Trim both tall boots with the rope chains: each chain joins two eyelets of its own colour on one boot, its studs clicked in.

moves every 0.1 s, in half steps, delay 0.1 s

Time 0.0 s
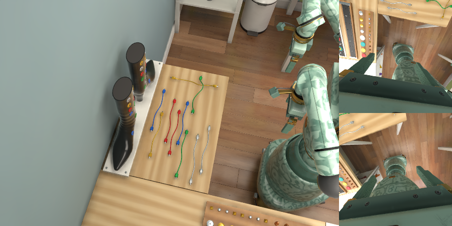C561 R625768462501600500529500596110e650729528 L603750387501600500529500596110e618725323

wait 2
B502501500
B505502501
L500500500 B508503501
R498500500 L498500500 B510504501
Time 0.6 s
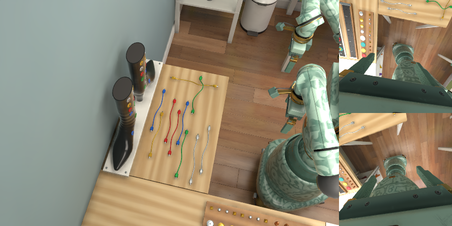C561 R624768461500600500529500596110e649729528 L601750387500600500528500596110e617725323

B512505502
B515505502
B517506502
B519507503
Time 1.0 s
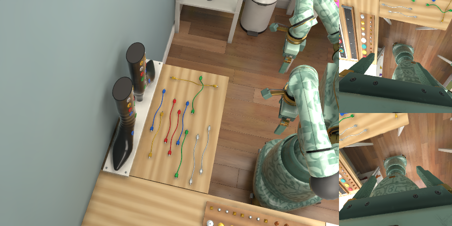C561 R618768461500600500528500596110e643729527 L595750386500600500528500596110e612725322

B521508503
B522509503
B523509503
B525510504
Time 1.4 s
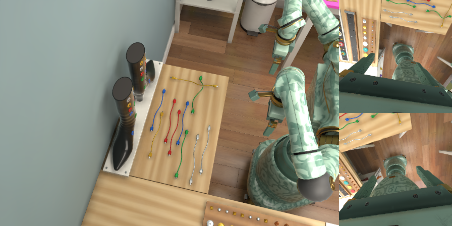C561 R607768459501600500527500596110e633729526 L585750384501600500527500596110e603725321

B526510504
B527510503
B528510503
B528511504
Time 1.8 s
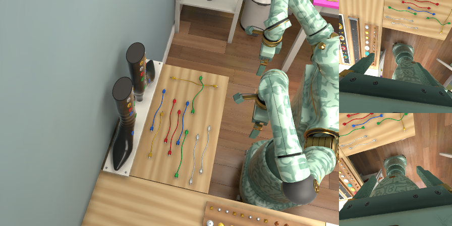C561 R594768457501600500526500596110e619729524 L573750382501600500526500597110e592725319

B528511504
B528511504
B528511504
B528511504
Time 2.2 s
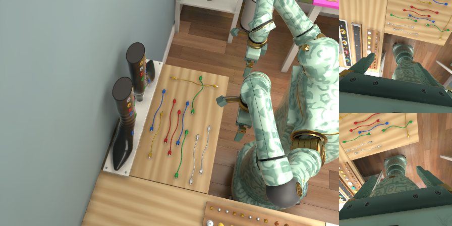C561 R580768455501600500525500597110e605729522 L561750380501600500525500597110e580725317

B527510504
B526510504
B525510503
B524509503
